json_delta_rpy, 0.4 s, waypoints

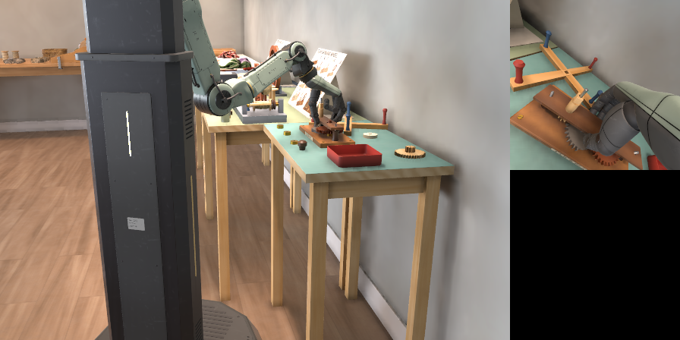R 523 -377 865, 0 0 -100, 41 -91 0, 38, tips 20 27 148, 31 84 150, 8 84 149, -14 50 70. Base. Camera -1243 -601 1216, 92 25 -29, 26 -97 -1

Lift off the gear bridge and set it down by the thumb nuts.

{"arm": {"position": {"x": -0.1, "y": -0.2, "z": 25.4}, "rotation": {"roll": -0.1, "pitch": 0.0, "yaw": 0.5}, "grip": 0.20, "thumb": {"thumb_x": 2.8, "thumb_y": 29.5, "thumb_z": -9.1}, "index": {"index_x": -1.9, "index_y": -17.8, "index_z": -4.4}, "middle": {"middle_x": -0.6, "middle_y": -14.7, "middle_z": -5.0}, "ring": {"ring_x": 0.0, "ring_y": 1.3, "ring_z": -2.7}}, "base": {"forward": 0.2, "left": 0.0, "turn_left": 0.0}}
